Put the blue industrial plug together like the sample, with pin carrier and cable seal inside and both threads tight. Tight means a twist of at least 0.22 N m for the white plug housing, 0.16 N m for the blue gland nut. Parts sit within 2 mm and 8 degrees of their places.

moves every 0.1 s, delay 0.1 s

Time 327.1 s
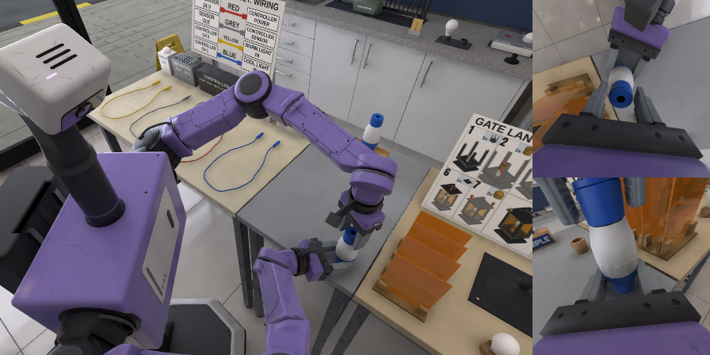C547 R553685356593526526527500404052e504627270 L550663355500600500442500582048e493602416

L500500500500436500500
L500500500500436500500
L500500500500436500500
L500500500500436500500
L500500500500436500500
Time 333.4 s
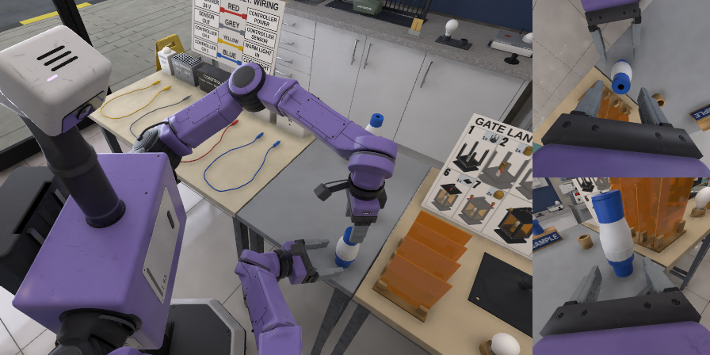C547 R539681351593526527528501404074e503626264 L549649355509600497505503600062e487595422

R473493493 L490481504492500481500
R483495495 L490482504492500481500
R492498497 L490483503493500481500
L491485503494500483500
R499500500 L493488502495500487500
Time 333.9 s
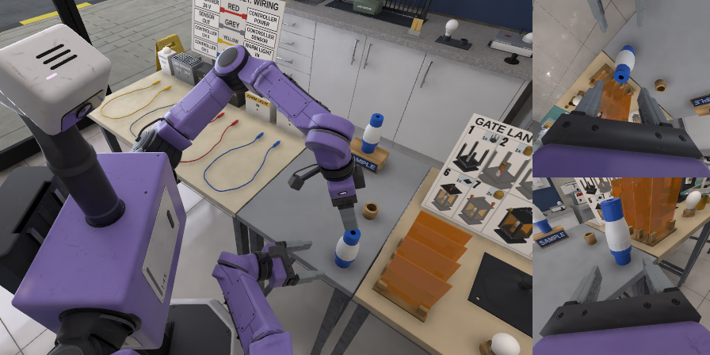C547 R530679349593526527528501404074e503627263 L545641357538592487507512599062e478594436

L496492501497500492500
L498496501498500496500
hold
hold
hold
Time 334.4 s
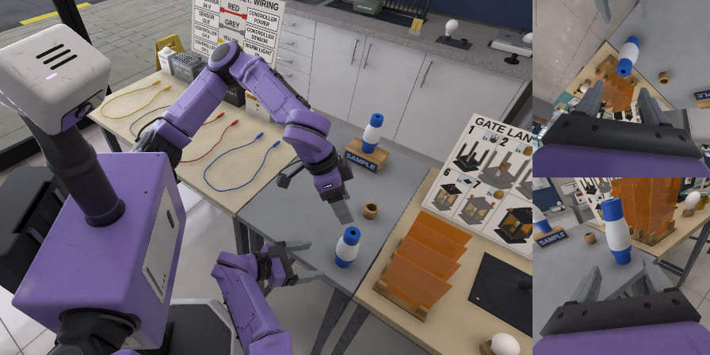C547 R530679349593526527528501404074e503627263 L543638357547587483508515598062e476595440

hold
hold
hold
hold
hold
